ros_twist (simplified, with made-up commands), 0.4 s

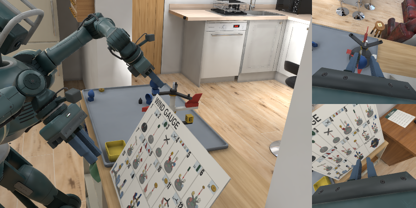R 403 -341 1046, 66 -12 -74, -17 -98 0, 16. L 547 84 1075, 64 24 -73, 34 -94 -2, 35. Base. Camera 540 -933 1450, 0 91 -41, 100 2 4

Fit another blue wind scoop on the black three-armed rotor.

right_twist: {linear: {x: 0.000, y: 0.000, z: 0.000}, angular: {x: 0.00, y: 0.00, z: 0.00}}
right_gripper: {position: 0.016}
left_twist: {linear: {x: 0.005, y: 0.053, z: 0.087}, angular: {x: 0.00, y: 0.00, z: -0.15}}
left_gripper: {position: 0.035}
cmd_vel: {linear: {x: 0.000, y: 0.000}, angular: {z: 0.000}}
